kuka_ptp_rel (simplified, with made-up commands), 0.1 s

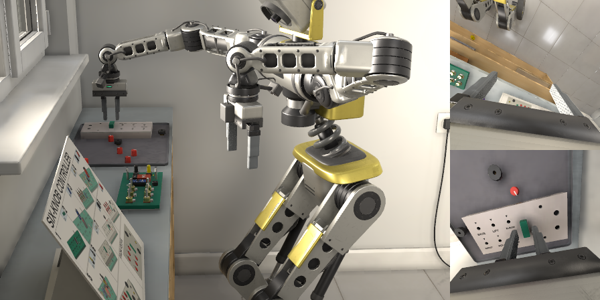R joints 95 70 -111 57 -79 77 -88, 435 -588 66, 0 0 -100, 96 -29 0, 29. L joints -14 113 26 126 114 -85 43, 321 312 223, 0 0 -100, 0 100 0, 110. Torso joints 317. Base. Camera 830 1588 710, -33 -89 -33, -94 34 1

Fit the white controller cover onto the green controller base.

R: PTP_REL {A1 -0.81, A2 -0.21, A3 -0.01, A4 -0.33, A5 0.31, A6 -0.72, A7 -0.17}
